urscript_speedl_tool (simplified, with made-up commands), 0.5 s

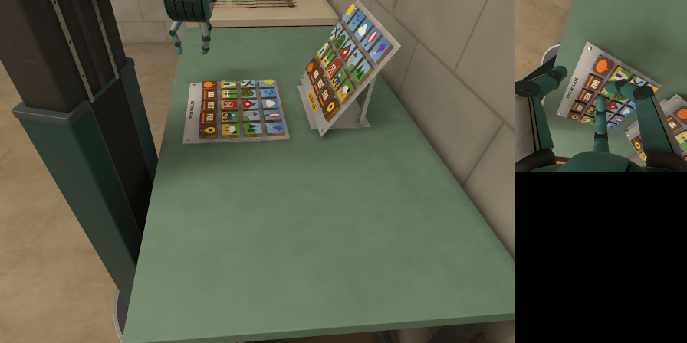R -163 418 965, 8 100 -2, 99 -8 7, 49, tips 0 -65 153, 14 8 151, -15 9 152. Base. Camera 1378, 1 69 72, 100 -1 0

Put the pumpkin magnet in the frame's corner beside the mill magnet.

speedl(in_tool([-0.001, -0.093, -0.007, 0.14, 0.04, 0.00]), a=5)
rq_move(171)
set_thumb([0.000, 0.000, 0.000])
set_index([0.000, 0.000, 0.000])
set_middle([0.000, 0.000, 0.000])
set_base([0.000, 0.000, 0.000])
